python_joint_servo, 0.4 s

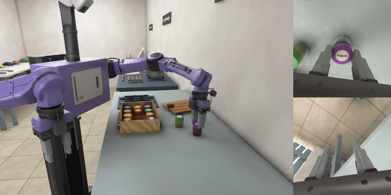R joints 104 101 91 138 -36 -127 97, 320 -360 108, 0 0 -100, 24 97 0, 46. L joints 102 20 69 60 -42 -98 -67, 632 141 49, 0 0 -100, 72 -69 0, 42. Torso joints 695. Base. Camera 773 -690 434, -42 86 -30, 90 43 -1
right.servo_j([1.815, 1.766, 1.581, 2.407, -0.624, -2.221, 1.684])
right.gripper.move(0.046)
left.servo_j([1.774, 0.343, 1.213, 1.041, -0.735, -1.708, -1.172])
left.gripper.move(0.042)
torso.move(0.695)
base.move(0.000, 0.000, 0.000)

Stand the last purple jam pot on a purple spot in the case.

right.servo_j([1.815, 1.770, 1.582, 2.410, -0.623, -2.222, 1.684])
left.servo_j([1.847, 0.378, 1.203, 1.135, -0.690, -1.740, -1.084])
left.gripper.move(0.041)
